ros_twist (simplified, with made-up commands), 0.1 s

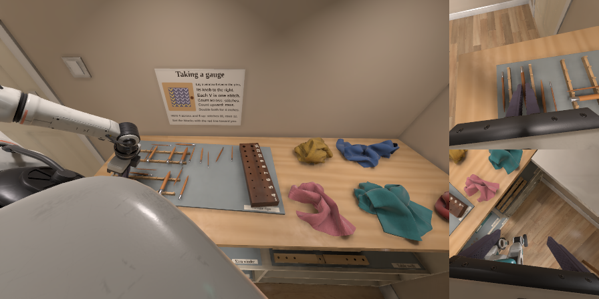R 274 -280 331, 15 3 -99, -29 -95 -8, 128. L 138 634 42, -28 37 -89, 79 61 0, 9. Base. Head 42 41. Camera 132 57 545, 56 51 -66, 67 -74 0

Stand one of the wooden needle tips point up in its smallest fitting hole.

right_twist: {linear: {x: 0.000, y: 0.000, z: 0.000}, angular: {x: 0.00, y: 0.00, z: 0.00}}
right_gripper: {position: 0.128}
left_twist: {linear: {x: 0.054, y: -0.038, z: 0.073}, angular: {x: -0.36, y: -0.24, z: -0.03}}
left_gripper: {position: 0.000}
cmd_vel: {linear: {x: 0.000, y: 0.000}, angular: {z: 0.00}}
head: {pan: 0.00, tilt: 0.00}
